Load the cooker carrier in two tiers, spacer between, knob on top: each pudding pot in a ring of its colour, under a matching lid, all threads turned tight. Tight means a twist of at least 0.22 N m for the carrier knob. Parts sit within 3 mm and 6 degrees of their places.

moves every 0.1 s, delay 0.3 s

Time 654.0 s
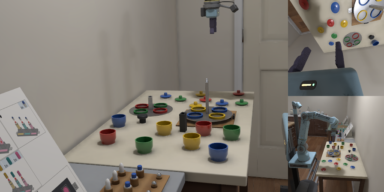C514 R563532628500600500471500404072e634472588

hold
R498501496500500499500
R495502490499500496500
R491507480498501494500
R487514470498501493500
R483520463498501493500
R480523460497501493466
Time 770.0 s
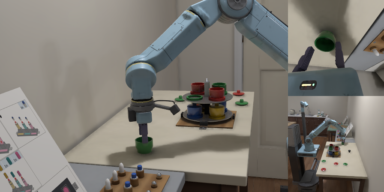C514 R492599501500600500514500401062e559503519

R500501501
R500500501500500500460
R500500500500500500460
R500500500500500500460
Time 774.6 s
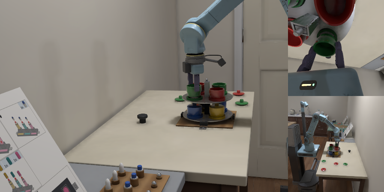C514 R538577566500600500523500403052e601479542

R500501500
hold
hold
hold
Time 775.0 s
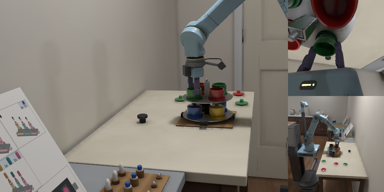C514 R538579566500600500523500403052e600480542

R500500500500500500510
R500500500500500500509
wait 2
R500494499
R501483498
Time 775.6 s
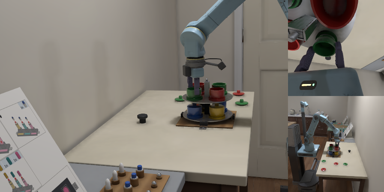C514 R538579566500600500523500403062e600480542

R502471503
R503461513
R506465528499500500466
R510478542
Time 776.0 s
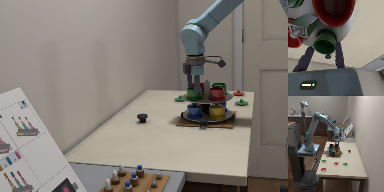C514 R538574566500600500523500403062e603478540

R512494551
R512505553
R512511554
R512516553e497515533
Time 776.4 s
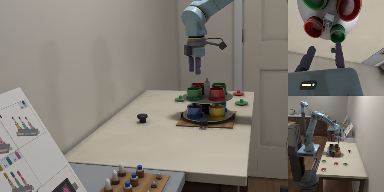C514 R541562580500600500523500403045e607478543

R512518551
R512520550
R511522549
R511525549
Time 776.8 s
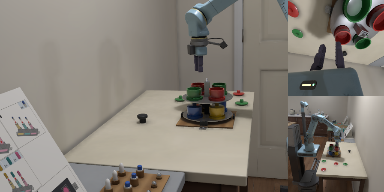C514 R546566601500600499523499403028e606482553

R511528547
R510532545
R509534539
R506536529
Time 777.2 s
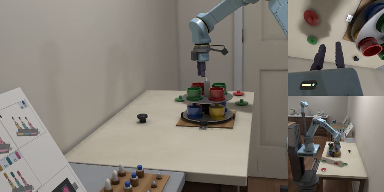C514 R552576622500600499523499403028e604491568

R504532518
R502524509
R500514503
hold
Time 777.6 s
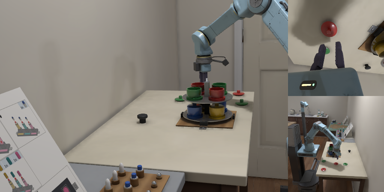C514 R556593640500600500523499403028e602505583

hold
hold
R502502500
R503506500
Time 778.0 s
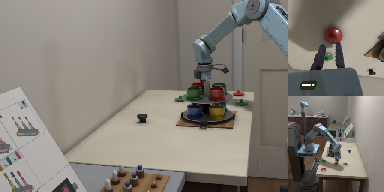C514 R557598642500600500523500403028e601507585

R502511500
R500515500
R500513500
R500508500
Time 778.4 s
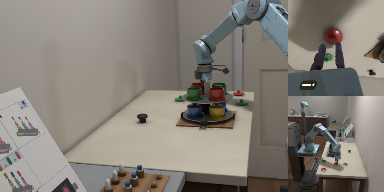C514 R557599642500600500523500403028e601508585

R500504500
hold
hold
R500500500500500500473
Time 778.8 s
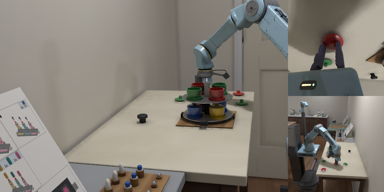C514 R557604642500600500523500403028e601510586

hold
hold
hold
hold
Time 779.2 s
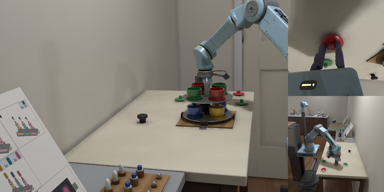C514 R557604642500600500523500403027e601510586

hold
hold
hold
R500492499
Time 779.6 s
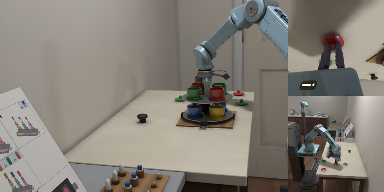C514 R557604642500600500523500403014e601510587

R499483497
R497474489
R495468480
R493465471
R491465466
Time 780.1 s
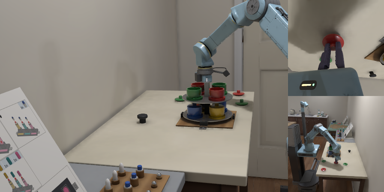C514 R557598639500600500523500403014e602506583

R490467462
R489469459
R489471458
R488473458
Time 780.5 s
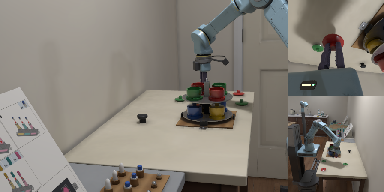C514 R553583625500600500523500403014e603494571

R489475457
R489477456
R489484458
R490494464
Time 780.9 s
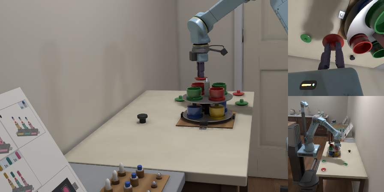C514 R547570607500600500523500403014e604485557

R493504476e501497493
R497510489
R499508497
hold
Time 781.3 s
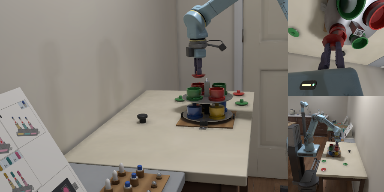C514 R543567591500600500523500403014e605481549

hold
hold
R499504500
R499508500
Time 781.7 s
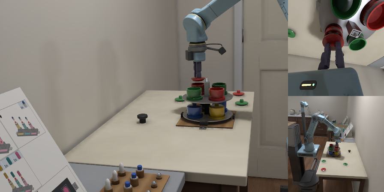C514 R543569590500600500523500403014e605481550

R499510500
R500509500
R500507500
R500505500
R500503500
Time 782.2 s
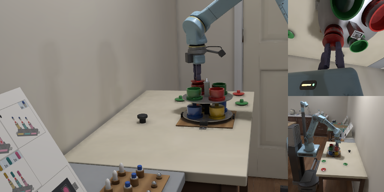C514 R542572590500600500523500403014e603482551

hold
hold
R500500500500500500510
R500500500500500500509
